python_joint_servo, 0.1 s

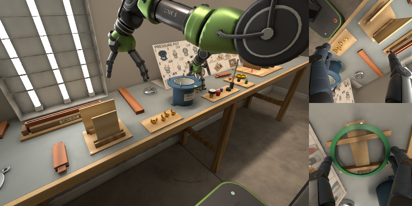R joints -6 18 47 -16 -26 -157, 595 -179 27, 0 0 -100, -100 8 0, 126, tips 0 -75 145, 12 74 145, -12 73 146. L joints 12 -6 114 -20 -72 -150, 462 336 243, 0 0 -100, 74 67 0, 126, tips 0 75 145, 12 -74 147, -12 -74 147. Torso joints 835. Base. Camera -40 537 428, 73 -46 -50, -55 -83 -4
right.servo_j([-0.108, 0.316, 0.813, -0.282, -0.456, -2.741])
right.gripper.move(0.126)
right.move_thumb(0.000, -0.075, 0.145)
right.move_index(0.012, 0.074, 0.145)
right.move_middle(-0.012, 0.073, 0.146)
left.servo_j([0.207, -0.112, 1.988, -0.342, -1.263, -2.613])
left.gripper.move(0.126)
left.move_thumb(0.000, 0.075, 0.145)
left.move_index(0.012, -0.074, 0.147)
left.move_middle(-0.012, -0.074, 0.147)
torso.move(0.835)
base.move(0.000, 0.000, 0.000)

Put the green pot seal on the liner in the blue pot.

right.servo_j([-0.108, 0.319, 0.804, -0.285, -0.451, -2.737])
right.gripper.move(0.115)
right.move_thumb(0.000, -0.069, 0.147)
right.move_index(0.012, 0.075, 0.145)
right.move_middle(-0.012, 0.069, 0.147)
